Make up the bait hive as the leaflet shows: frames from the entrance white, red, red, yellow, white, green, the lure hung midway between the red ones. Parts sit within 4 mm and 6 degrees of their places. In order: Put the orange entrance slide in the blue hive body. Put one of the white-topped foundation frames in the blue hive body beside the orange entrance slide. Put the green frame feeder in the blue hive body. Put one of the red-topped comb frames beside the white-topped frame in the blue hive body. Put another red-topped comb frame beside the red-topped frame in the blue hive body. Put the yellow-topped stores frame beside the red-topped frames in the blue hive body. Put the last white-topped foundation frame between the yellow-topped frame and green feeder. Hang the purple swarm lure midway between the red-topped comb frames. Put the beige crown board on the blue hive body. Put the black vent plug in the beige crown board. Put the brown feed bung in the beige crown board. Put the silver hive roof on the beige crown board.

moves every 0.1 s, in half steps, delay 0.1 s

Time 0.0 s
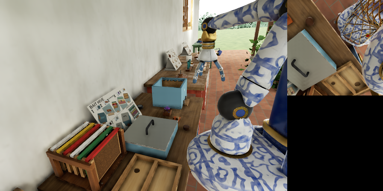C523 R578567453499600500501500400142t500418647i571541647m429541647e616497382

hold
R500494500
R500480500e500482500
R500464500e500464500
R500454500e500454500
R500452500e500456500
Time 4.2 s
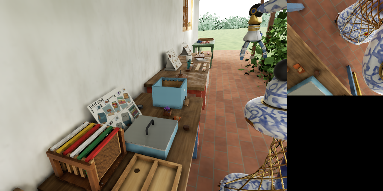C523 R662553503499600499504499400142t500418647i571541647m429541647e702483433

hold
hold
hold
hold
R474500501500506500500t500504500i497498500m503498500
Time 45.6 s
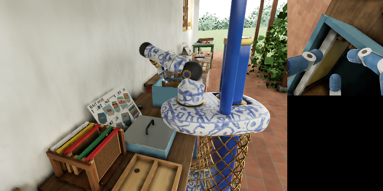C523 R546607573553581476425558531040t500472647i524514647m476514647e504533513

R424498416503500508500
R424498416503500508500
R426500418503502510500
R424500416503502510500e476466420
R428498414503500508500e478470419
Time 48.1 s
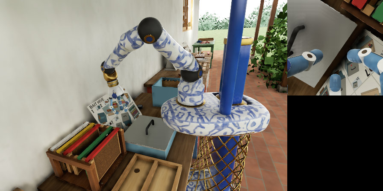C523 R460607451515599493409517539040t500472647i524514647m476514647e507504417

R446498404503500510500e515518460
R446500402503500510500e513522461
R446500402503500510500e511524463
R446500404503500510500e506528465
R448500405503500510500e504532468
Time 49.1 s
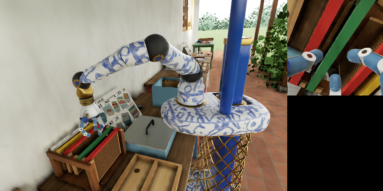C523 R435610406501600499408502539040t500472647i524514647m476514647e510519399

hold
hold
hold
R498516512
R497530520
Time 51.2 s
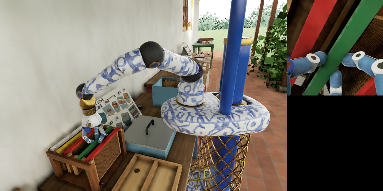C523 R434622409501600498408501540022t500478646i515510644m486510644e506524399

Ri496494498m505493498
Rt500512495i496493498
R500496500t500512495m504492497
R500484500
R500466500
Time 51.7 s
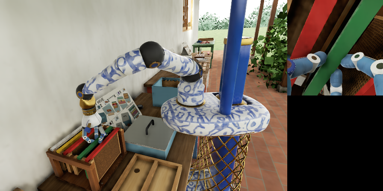C523 R434622409500600498408501540020t500478646i513509644m487509645e506524399

R500442500t500511495i497492497m504491496e518476500
R500420500
R500404500
R500392502i492495496m508494496
R500388502e520460515
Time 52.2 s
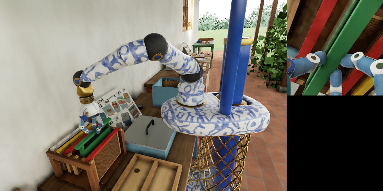C523 R434605409500600498408501539020t500478646i514509644m487509644e510516401

R500390500e516468514
R500402498i496494497m506493496
R502420502
R508448517t500511496i495494497
R516474532
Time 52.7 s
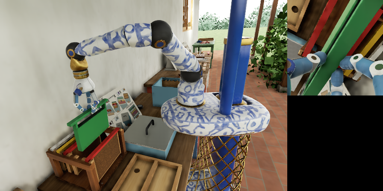C523 R434578409500600498408501539017t500478646i511509644m490509644e515507405

R529490558
R540496580e526466515
R548498595e528464520
R552498599
R552498599
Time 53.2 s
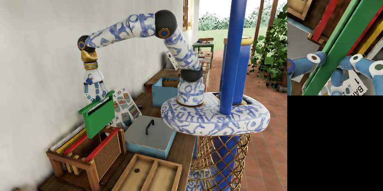C523 R443575426500600498408501539017t500478646i510509644m490509644e520499410

R552498601
R552498601e516472532
R550498601
R550498599
R550498601
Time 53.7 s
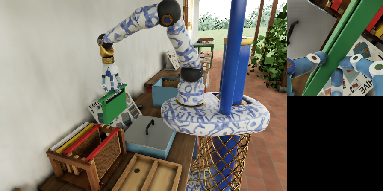C523 R456575452500600497408501539017t500478647i510509644m490509644e526489420

R552498601
R552500601e503484539
R552500599e499488536
R552498599
R550498599
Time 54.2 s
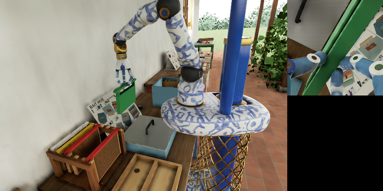C523 R469575479500600498408501539017t500478647i510509644m490509644e527484432

R550498601
R550498599e485498542
R550498599e481502542
R550500599e478506546
R550500599e476508549
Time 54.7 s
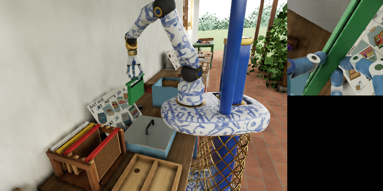C523 R482575506499600498408500539017t500478647i510509644m490509644e524482445

R550498599
R550498597
R552500599
R552500599
R550498599e473526567
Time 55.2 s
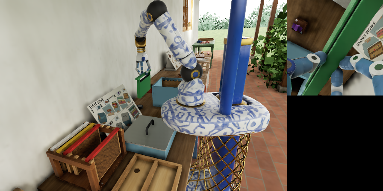C523 R495575533499600498408500539017t500478647i510509644m490509644e518485461

R550498597
R550500599
R552500599
R550500597
R550498597
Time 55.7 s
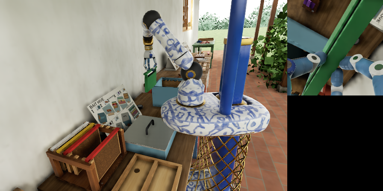C523 R509575559499600498408500539017t500478647i510509644m490509644e513493482

R550498599e509546586
R550500599
R548500599
R550500599
R548500597
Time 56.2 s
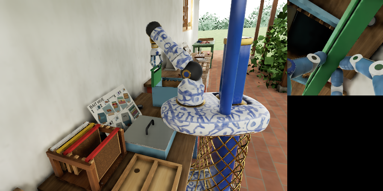C523 R522575586499600498408500539017t500478647i510509644m490509644e518506507

R545500592
R537500575
R525500554
R511498528
hold
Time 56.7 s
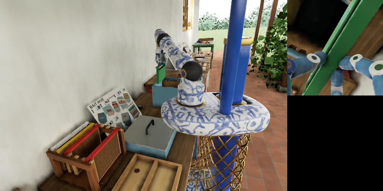C523 R533575607499600498408500539017t500478647i510509644m490509644e535524528

hold
hold
R498516500497500496500
R498538500493500491500
R498560502495502491500
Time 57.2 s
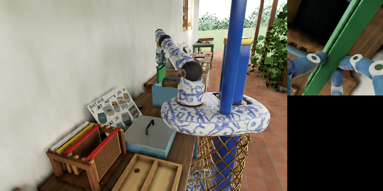C523 R533577608500600498408501539017t500478647i510509644m490509644e537526530

R500576500497502496500
R498594498
R500602500e470530500
R500602500
R500592500
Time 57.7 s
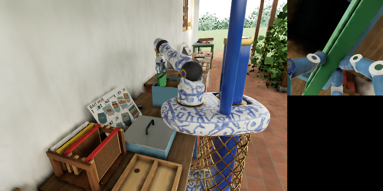C523 R533599608504600494409506540017t500478647i510509644m490509644e532534531

R500570498
R500552498
R500536500
R500532500
R500518500t500508496i500496498m501496498
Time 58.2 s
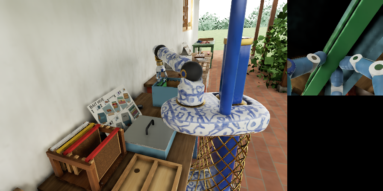C523 R533617608504600495409506540017t500478647i510509644m490509644e529541532

Rt500502499i507500501m494500501
Rt500497500i511503503m489503503
Ri511503503m488503503
Rt500498500i510503503m490503503
R500496500i504501501m495501501
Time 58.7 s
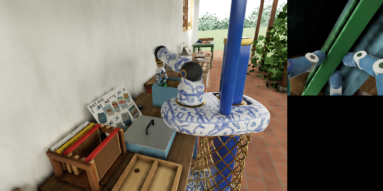C523 R533620608504600495409506540029t500476647i519512646m482511646e529542532

R500484500i501500500m499500500
R506470499
R523474491i499500500m501500500
R540488483m501500500
R541504481e493482495
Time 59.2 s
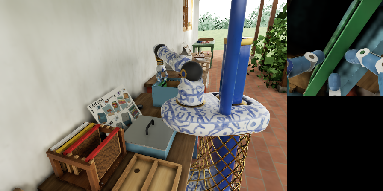C523 R535615608504600495409506540035t500475647i522513647m477512647e529538531

R534516484
R513522494
R496522501
R485514506
R483508506
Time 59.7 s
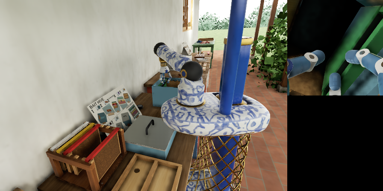C523 R541619605504600495409506540034t500475647i522513647m478512647e528537530

R483506506
R483504508500498500500
R489502505
hold
hold
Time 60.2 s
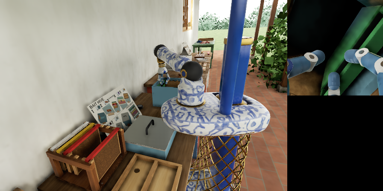C523 R537620607504600495408506539033t500475647i522511647m479510646e528540531

R504488499m500504500
R513472496i500503500
R519452490i500501500
R516440486t500497500i503502500m497501500
R501452474i503501500
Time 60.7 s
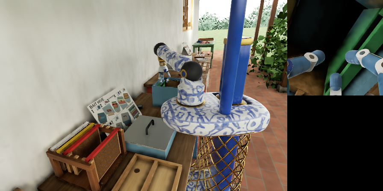C523 R539615606504600495408506539034t500475647i522513647m479514646e528535530

R481472459
R459488438i501500500e444454451
R444496420e432452435
R435498409500500500500
R433498405
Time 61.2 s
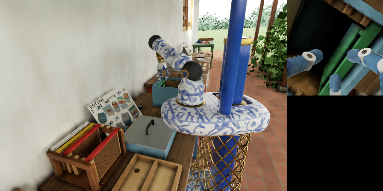C523 R533608593504600495408505539040t500472647i524514647m476514646e518522519

R433498405
R431500405498500500500
R433500407e462466421
R433498405e466468419
R436498403500500500500e474468418
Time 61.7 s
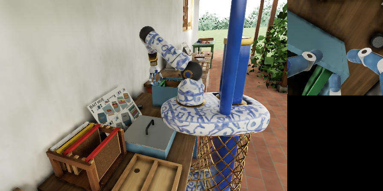C523 R515608567503600496408505539040t500472647i524514647m476514646e506509498

R440498402e480468417
R444500398e488470418
R449500397e496470419
R455500396498500502500e502470420
R459498394e508470418
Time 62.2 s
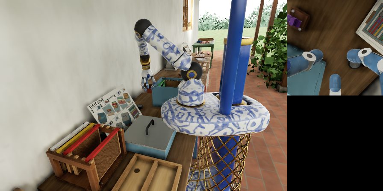C523 R500608540503600497408504539040t500472647i524514647m476514646e501501475

R465498393e514472419
R468500389500500500500e522472420
R467500391e526474423
R465498391e527480427
R463498391498500502500e527484427
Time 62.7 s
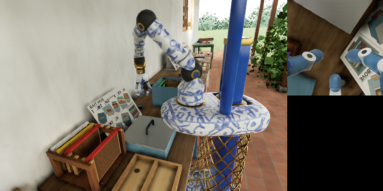C523 R491608511502600497408503539040t500472647i524514647m476514646e506493453

R461500394
R455500396500500502500
R453500397
R451500397
R447500396e516512439
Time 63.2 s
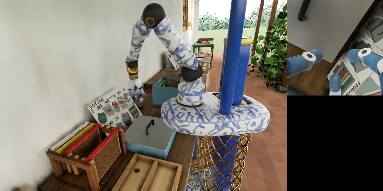C523 R480608482502600498408502540040t500472647i524514647m476514646e514490435

R447500396e514516439
R448500399500500502500e515516445
R450498399e514516449
R449498395e512520449
R451500395e508524453
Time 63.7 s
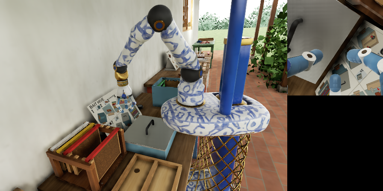C523 R467608455502600498408502540040t500472647i524514647m476514646e518495419

R453500397500500502500e508526455
R453500397e508528457
R453500393e503530458
R453500395e501532462
R453500397498500504500e497536463
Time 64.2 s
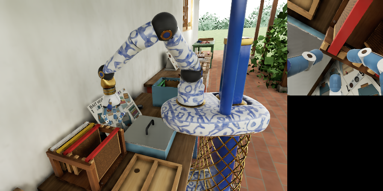C523 R455608426502600499408502540040t500472647i524514647m476514646e520503406

R456502404
R460504414
R473516442
R485526472500498502500
R493520491
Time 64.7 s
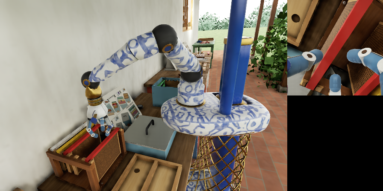C523 R445609403501600499408501540040t500472647i524514647m476514646e517512398

hold
R500500502
hold
R500502502
R498514512
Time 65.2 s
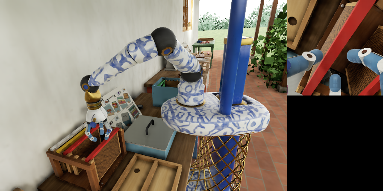C523 R444612402500600499408501539040t500472647i524514647m476514646e517514397

R499528520500502498500
R500532516
R501532508
R501528504
R502526502
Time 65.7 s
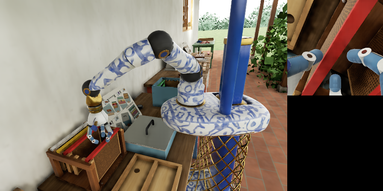C523 R444618405501600499408501540040t500472647i524514647m476514646e514516398

R500516500
Re501506496
hold
Rt500503500i497499500m502499500
Rt500508500i493496500m507496500
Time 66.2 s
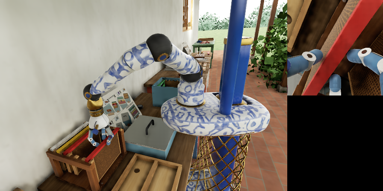C523 R444622405501600499408501540040t500472647i524514647m476514646e513518397

Rt500512500i490494500m510494500
Rt500511500i490494500m510494500
Rt500502498i498498498m502499498
Rt500505495i495495495m504496495
Rt500510493i492492492m508493493
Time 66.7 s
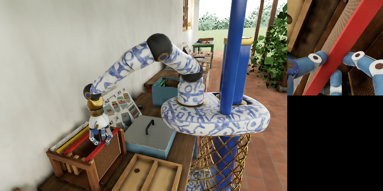C523 R444622405501600499408501540024t500479648i516511648m484511647e513518397

Rt500510495i493493495m506493496
Rt500512496i494493497
Ri496493498m503493498
Rt500513495
Rt500512495i497492497
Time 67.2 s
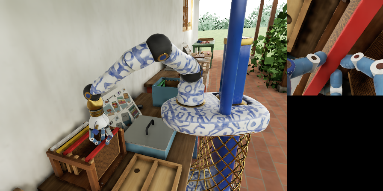C523 R444622405501600499408501540020t500478646i513509644m487510644e513518397

hold
R500496502m502492498
R500484500
R500466500
R500440500i498491498
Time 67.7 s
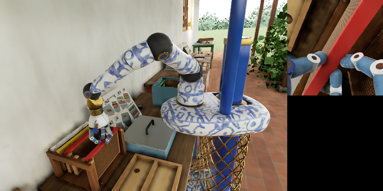C523 R444620405501600499408501540020t500478646i513509644m487509644e513518397

R500420502e523464509
R500402502e527460511
R500390500t500511495i492494495m507495496e528458518
R500386500e526458521
R500388500e522462521
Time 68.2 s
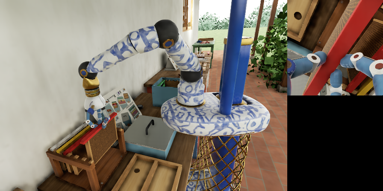C523 R444596405500600499408501540019t500478646i512509644m488509644e519508400

R500402500t500511495i496493496m504494497e516470520
R502420502i496494497m504494497e512478518
R510448517
R520474537
R532492563
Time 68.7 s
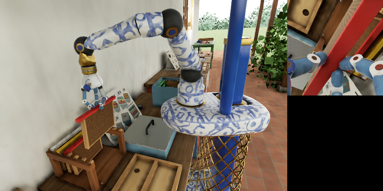C523 R446575407500600499408501540017t500478646i510510643m490510643e524500406

R544498584
R551498593e532460534
R554498598e532462536
R552498599e529466542
R552498599e528466546
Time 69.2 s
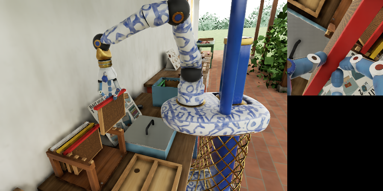C523 R457575430500600498408501540017t500479646i510510643m490510643e532489414

R554498602e526468548
R554498600e524472549
R552500601e524476551
R551500603e520478551
R550498601e518480549
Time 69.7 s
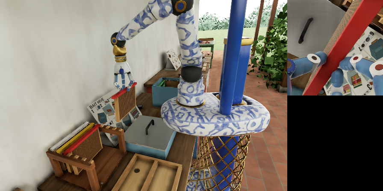C523 R471575457500600498408501540017t500479646i510510643m490510643e539481429

R550498601e514484548
R549498603e512486548
R547498605e508490547
R547498603e504492545
R547498603e504494545
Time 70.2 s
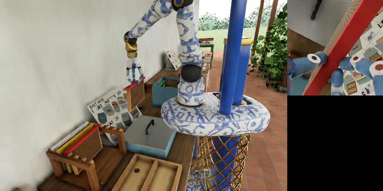C523 R484575484500600498408501540017t500479646i510510643m490510643e543476443

R550498601e499496540
R553498604e490500533
R554498602e475504523
R556500600e461508519
R558500598e455512523
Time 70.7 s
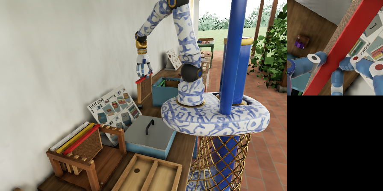C523 R497575511500600498408501540017t500479646i510510643m490510643e542476453

R562500599e452514530
R562500597e453516540
R563500595e456518549
R567498593e460522557
R569498589
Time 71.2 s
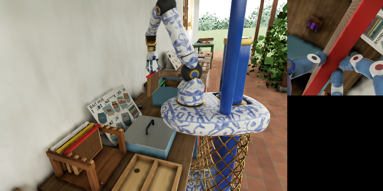C523 R513575536499600498408500540017t500479646i510510643m490510643e530480463

R569500589
R572500588
R574500588
R576500584
R574500582
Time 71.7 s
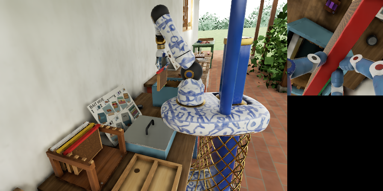C523 R532575560499600498408500540017t500479646i510510643m490510643e524487482

R576498584e510542584
R576498586
R574500584502498500500
R574500584
R571500579
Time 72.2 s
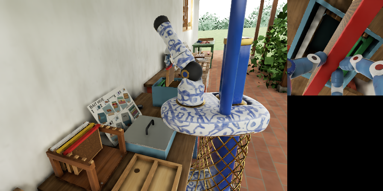C523 R552575583499600498408500539017t500479646i510510643m490510643e529498505

R556500564
R543500546
R521500523
hold
hold
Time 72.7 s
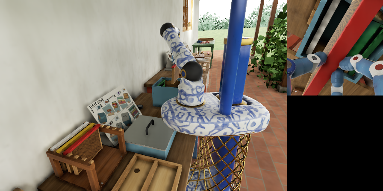C523 R563575595499600499408499539017t500479646i510510643m490510643e539508519

hold
R498514502499502494500
R498532502500502488500
R498552502499500490500
R500568500499500494500e478526511
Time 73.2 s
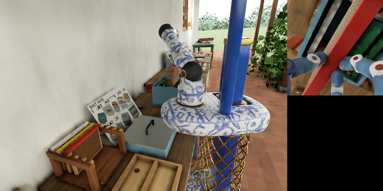C523 R563580595504600499408504540017t500479646i510510643m490510643e537509519

R500584500e480532516
R500596500e484534518
R500598498
R500594498
R500578500
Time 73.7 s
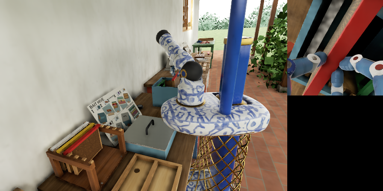C523 R563604595506600498408506540017t500479646i510510643m490510643e533517524

R500558500
R500542498
R498534498
R500530500
R500526500
